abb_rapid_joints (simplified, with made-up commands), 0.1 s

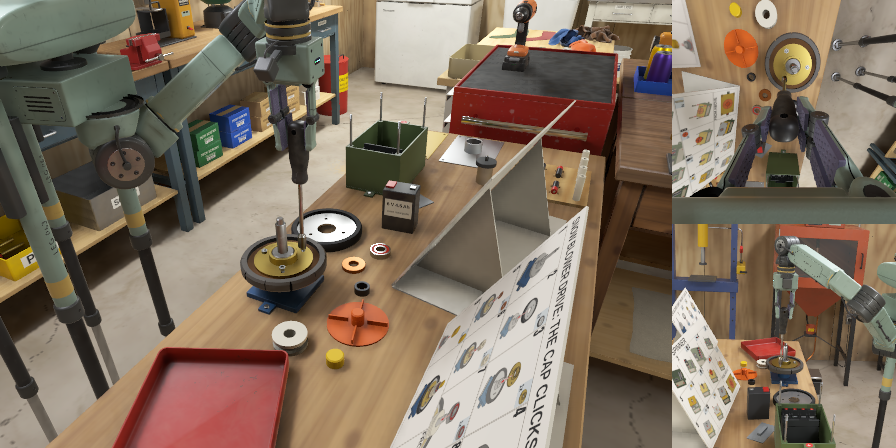R joints -43 124 65 92 54 112 37, 633 -101 285, 1 4 -100, -99 17 0, 31. Torso joints 610. Base. Camera 856 -794 570, -20 83 -53, 98 22 -2
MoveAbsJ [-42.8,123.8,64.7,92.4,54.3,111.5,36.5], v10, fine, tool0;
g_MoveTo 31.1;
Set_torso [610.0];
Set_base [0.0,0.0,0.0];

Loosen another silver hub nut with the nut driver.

MoveAbsJ [-42.9,124.1,65.9,91.9,52.8,111.6,8.6], v50, fine, tool0;
g_MoveTo 22.0;
Set_base [0.0,0.1,0.0];
